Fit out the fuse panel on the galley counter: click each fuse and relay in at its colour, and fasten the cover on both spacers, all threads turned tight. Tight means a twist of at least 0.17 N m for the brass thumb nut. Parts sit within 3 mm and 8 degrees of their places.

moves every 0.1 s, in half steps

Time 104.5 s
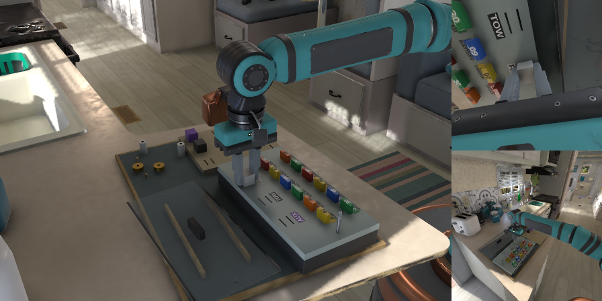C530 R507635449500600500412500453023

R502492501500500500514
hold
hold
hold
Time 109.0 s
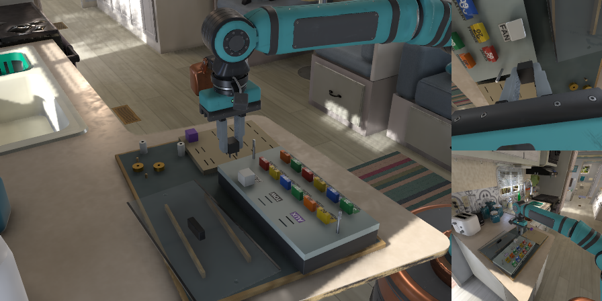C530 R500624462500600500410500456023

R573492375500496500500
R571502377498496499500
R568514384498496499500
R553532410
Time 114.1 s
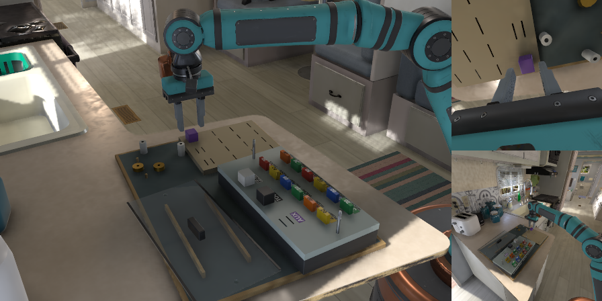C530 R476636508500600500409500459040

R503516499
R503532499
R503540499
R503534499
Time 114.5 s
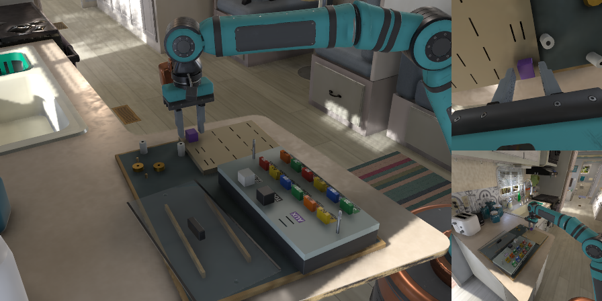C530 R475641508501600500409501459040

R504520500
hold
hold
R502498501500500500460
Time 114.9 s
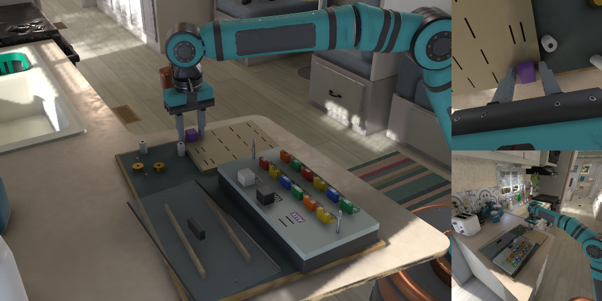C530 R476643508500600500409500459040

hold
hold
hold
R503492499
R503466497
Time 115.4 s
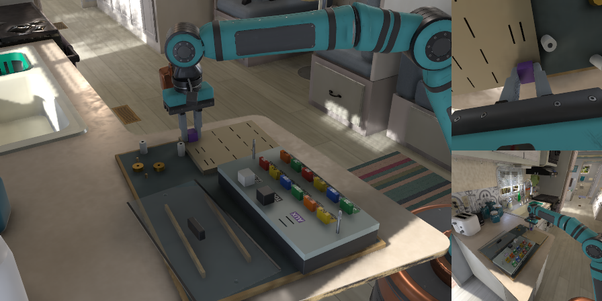C530 R475643508501600500409501459023

R508436492
R519408473
R532400448499498502500
R546420417
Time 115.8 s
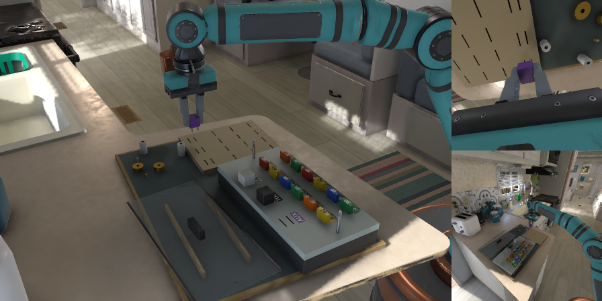C530 R478631504500600500409500459023

R557448396
R566474383500498500500
R568486379500496500500
R569492378
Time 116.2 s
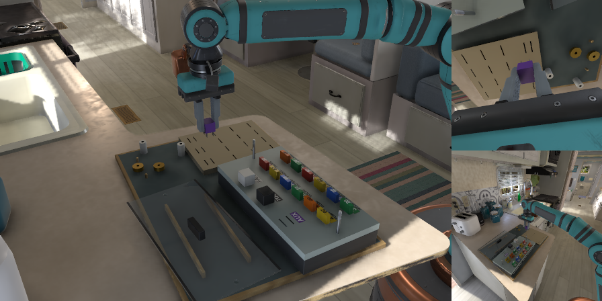C530 R487625486500600501409500458023

R568492377498496499500
R569492378
R569490378
R571490377498498499500
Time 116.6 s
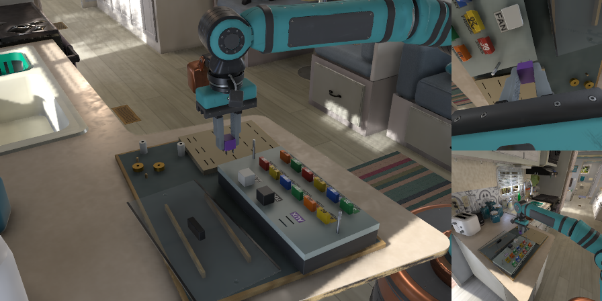C530 R498624465500600500410500456023

R569492376500496500500
R569492376
R569492378500496500500
R570492379
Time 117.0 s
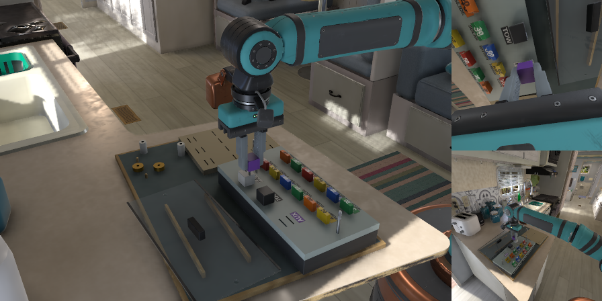C530 R511623442500600501411500454023

R569494378498496499500
R567506379
R562518388
R549536415
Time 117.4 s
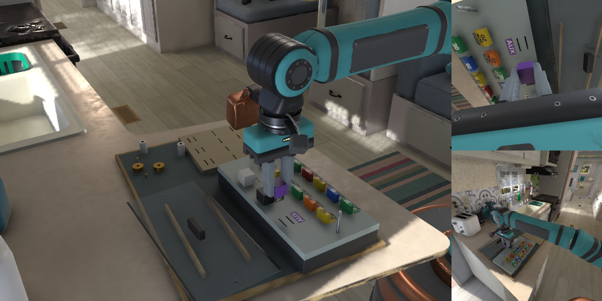C530 R520624425500600501412500453023

R533544447
R516536474
R507518490
hold
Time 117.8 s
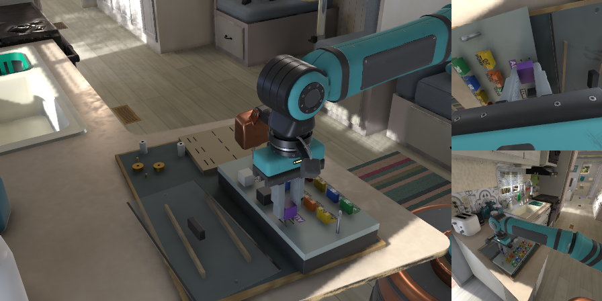C530 R524630418500600500412500453023

hold
hold
R502500501
R503504504
R503508504
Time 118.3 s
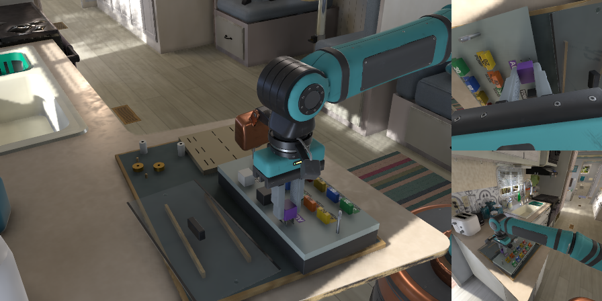C530 R524631418500600500412500453023

R504512502
R502518501
R503524499
R503532499
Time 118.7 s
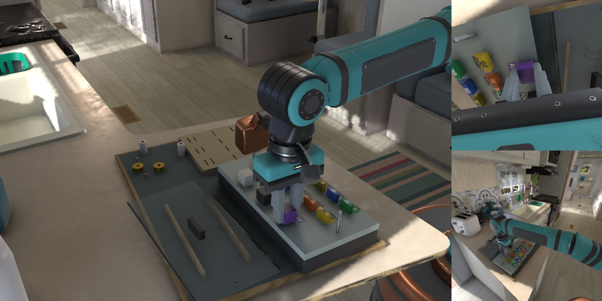C530 R524633418500600500412500453023

R503536499500498500500
R503536499
R502526501
R502510501
R502496501
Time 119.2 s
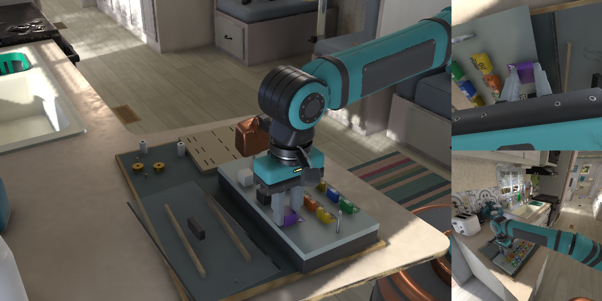C530 R524635418500600500412500453023

R502494501
hold
hold
hold
R502492501500500500514
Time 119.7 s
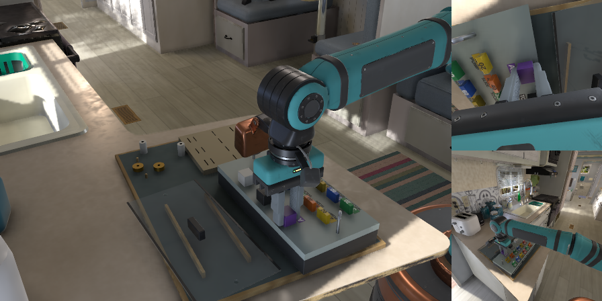C530 R524635418500600500412500452023

hold
hold
R504498500
R504482500
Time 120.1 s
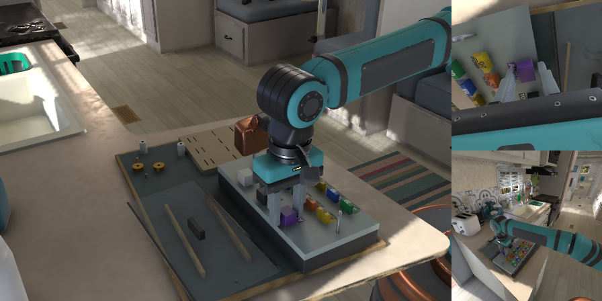C530 R524634418500600500412500452037

R502452501
R490434519500500500495
R469436549
R448458579
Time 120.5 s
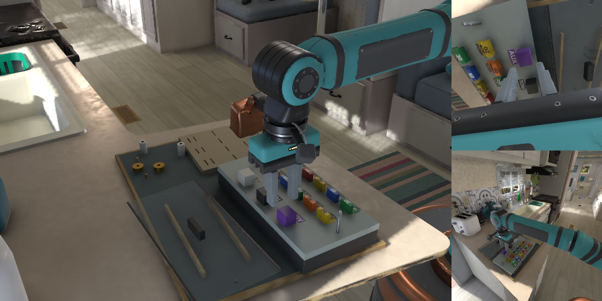C530 R522626421500600500412500452032

R432484600
R428504609
R425514614
R427516615
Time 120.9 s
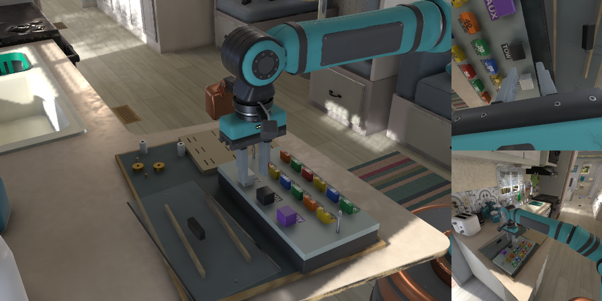C530 R510625438501600500412501452032

R425518614
R425518614
R426518612
R426516612
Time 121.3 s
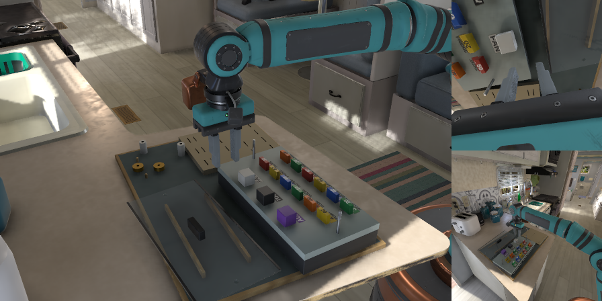C530 R497629457501600500412501452032

R426516612
R425518614
R425516614
R426516612
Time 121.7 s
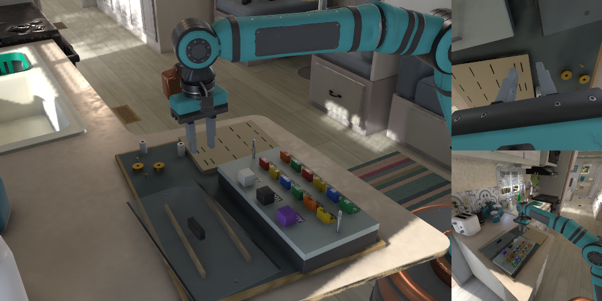C530 R482632478501600500412501452032

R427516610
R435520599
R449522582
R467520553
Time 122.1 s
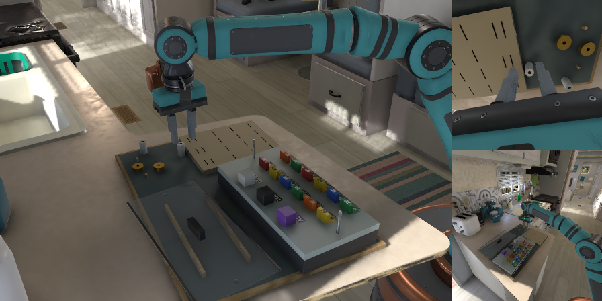C530 R472636492501600500412501452032

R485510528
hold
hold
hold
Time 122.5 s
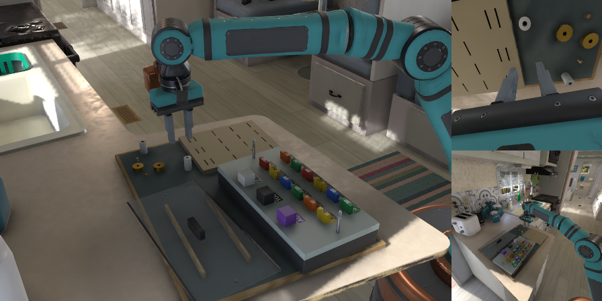C530 R470637496501600500412500452032

hold
R509496480
R516494458
R523494435
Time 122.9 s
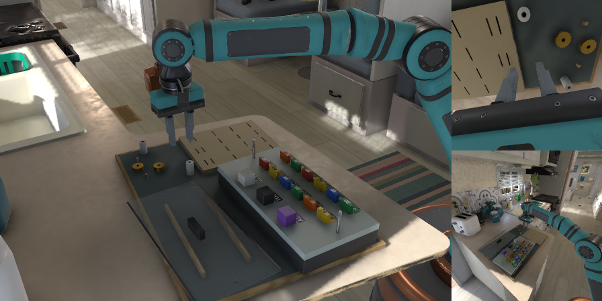C530 R471637493501600500412500453032

R526494426
R525498432
R520498445
R514500466
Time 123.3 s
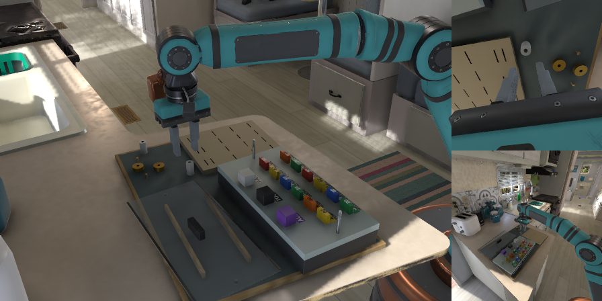C530 R474637482500600500412500452032

R509498484
hold
hold
hold
R506494489
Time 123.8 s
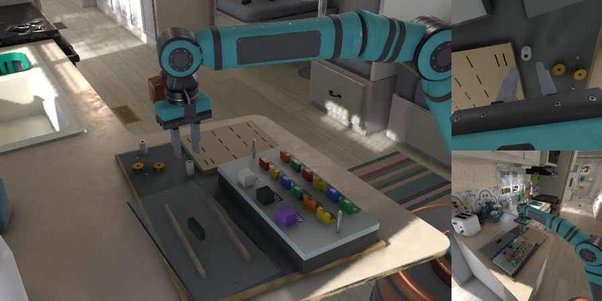C530 R475637480500600500412500452032

R510494478
R512494473
R512498474
R509498484
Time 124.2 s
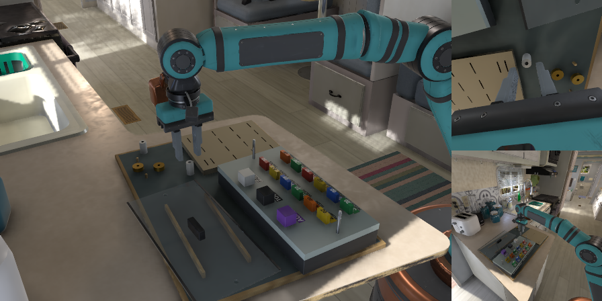C530 R476637476500600500412500452032

hold
hold
hold
R503512499
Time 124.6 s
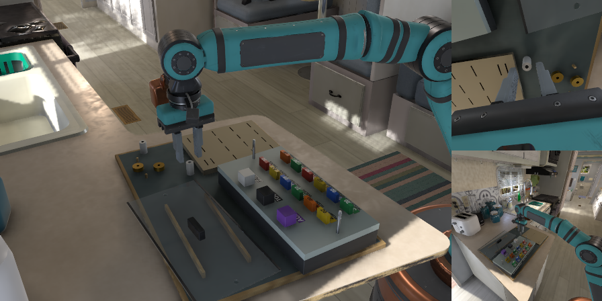C530 R477637475501600500412500452032

R503526499
R503532499
R503526499
R503514499
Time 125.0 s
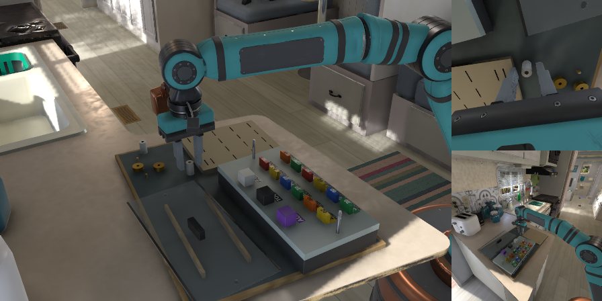C530 R477642475501600500412501452032

hold
hold
R502498501499500502468
hold
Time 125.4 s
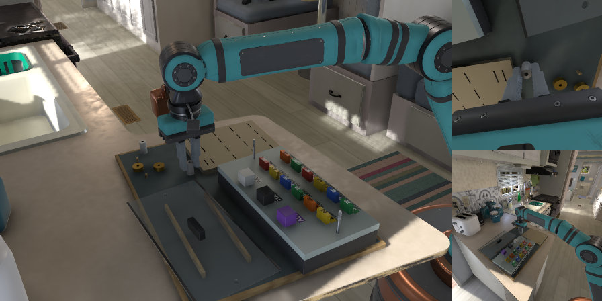C530 R477643475500600500412500452018

hold
hold
R504492500
R506466497
R512436491
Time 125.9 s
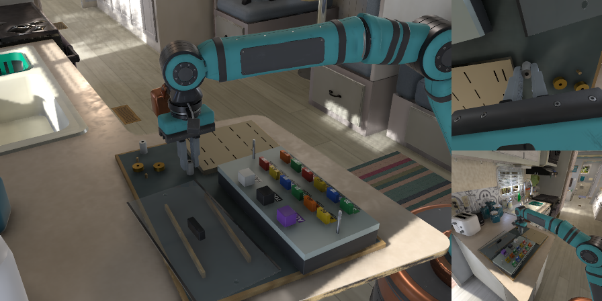C530 R477642475500600500412500452015

R531412471
R553406452
R577422428
R591442415
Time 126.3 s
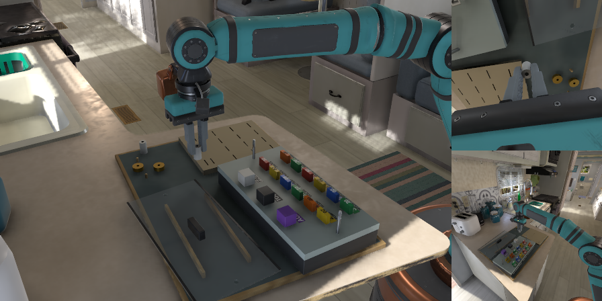C530 R483628468500600500412500453015

R599462408
R603470406
R604474404
R604474404
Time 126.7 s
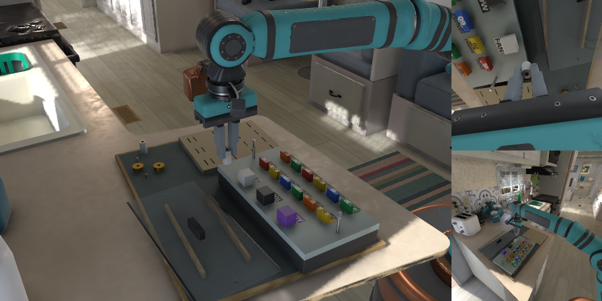C530 R500623453500600500412500453015

R602474403
R604474404
R604474404
R604474404
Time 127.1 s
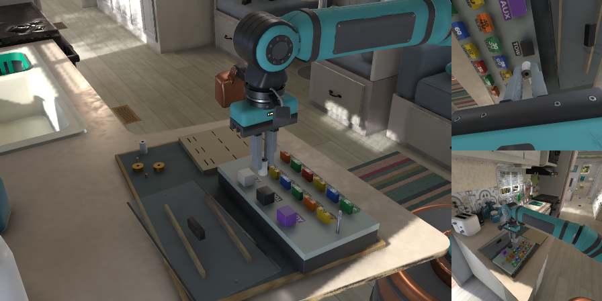C530 R517619437500600500412500453015

R602474403
R602476403
R601480405
R598486410
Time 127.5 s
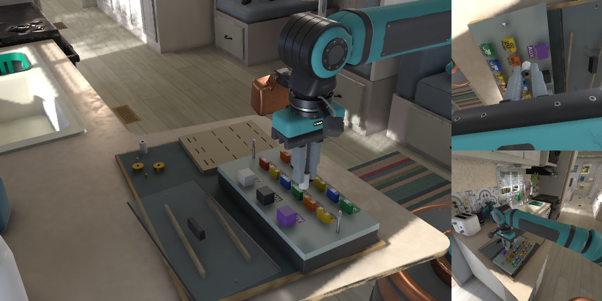C530 R531616422500600500412500453015

R580504427
R558520447
R533522472
R516512488
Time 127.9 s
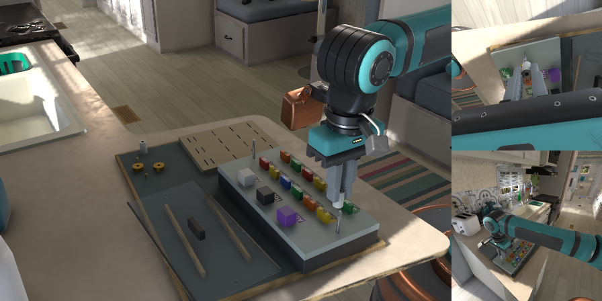C530 R544618410500600500412500452015

hold
hold
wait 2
R502500501
R502504501
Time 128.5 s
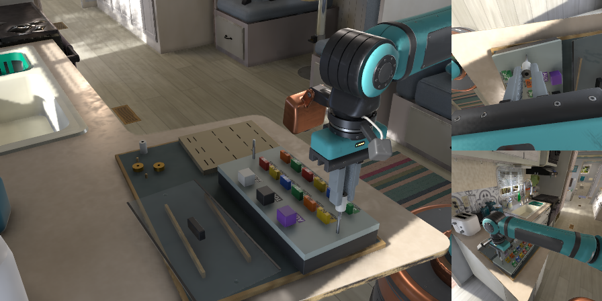C530 R545618409500600500412500452015

R502506501
R502508501
R502508501
R502508501
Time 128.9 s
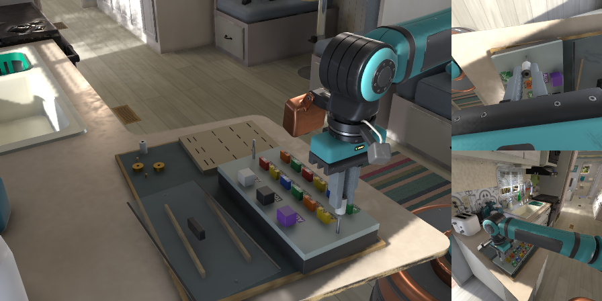C530 R545620409500600500412500452015

hold
hold
hold
R502514501
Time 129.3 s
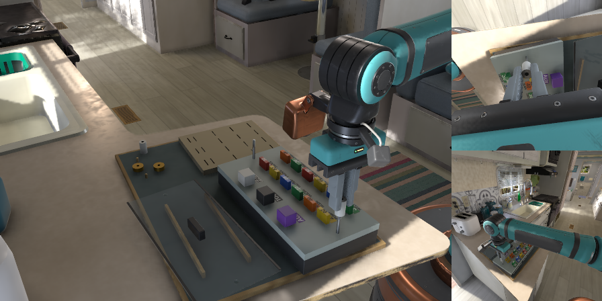C530 R545621409500600500412500452015

R502528501
R502544501
R504548502
R502540501
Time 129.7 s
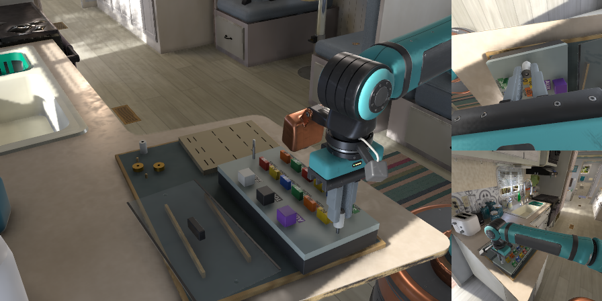C530 R545627409500600500412500452015

R502532501500500500514
R502516501
hold
hold
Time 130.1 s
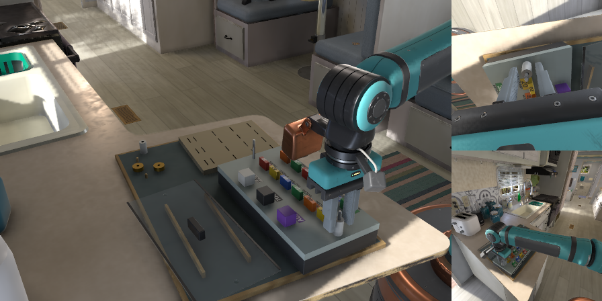C530 R545631410500600500412500452029

R502492501
R502468501
R501438503500500500503
R492410511
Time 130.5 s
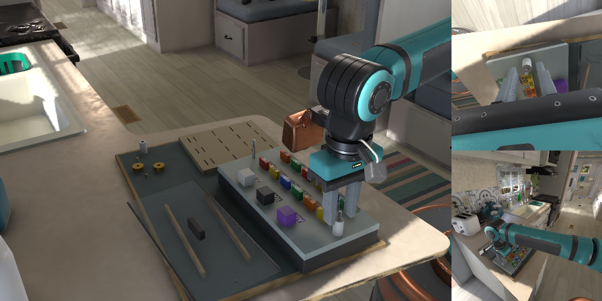C530 R545626410500600500412500452032

R476400523
R449428548
R426468569
R411502586
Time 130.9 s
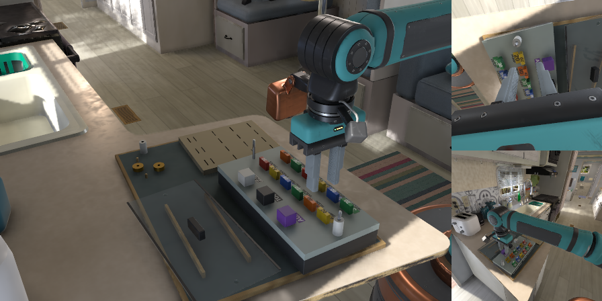C530 R536615418500600499412500452032

R403518591
R402522593
R403522591502500501500
R403522591
